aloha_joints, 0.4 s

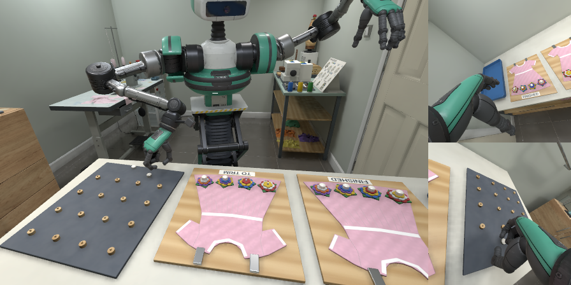R joints 84 64 -100 127 -140 97 -57, 425 -274 848, 2 -1 -100, 56 -83 1, 11, tips 18 28 107, 18 65 108, 7 44 74, -10 40 66, -21 39 59. L joints 17 110 19 103 106 -77 19, 446 396 1221, 0 0 -100, -100 0 0, 96, tips 15 12 123, 21 -106 124, 4 -106 125, -13 -107 122, -28 -104 102. Torso joints 247. Base. Camera 1083 -152 1264, -89 10 -45, 13 99 -3
[0.297, 1.920, 0.339, 1.803, 1.844, -1.351, 0.340, 1.00, 0.015, 0.012, 0.123, 0.021, -0.106, 0.124, 0.004, -0.106, 0.125, -0.013, -0.107, 0.122, -0.028, -0.104, 0.102, 1.465, 1.119, -1.739, 2.217, -2.443, 1.693, -0.990, 0.12, 0.018, 0.028, 0.107, 0.018, 0.065, 0.108, 0.007, 0.044, 0.074, -0.010, 0.040, 0.066, -0.021, 0.039, 0.059, 0.247, 0.000, 0.000, 0.000]

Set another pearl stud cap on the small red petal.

[0.296, 1.920, 0.338, 1.802, 1.844, -1.350, 0.339, 1.00, 0.015, 0.012, 0.123, 0.021, -0.106, 0.124, 0.004, -0.106, 0.125, -0.013, -0.107, 0.122, -0.028, -0.104, 0.102, 1.426, 1.239, -1.765, 2.223, -2.493, 1.624, -0.997, 0.12, 0.018, 0.028, 0.107, 0.018, 0.064, 0.108, 0.007, 0.044, 0.074, -0.010, 0.040, 0.065, -0.022, 0.039, 0.059, 0.247, 0.000, 0.000, 0.000]
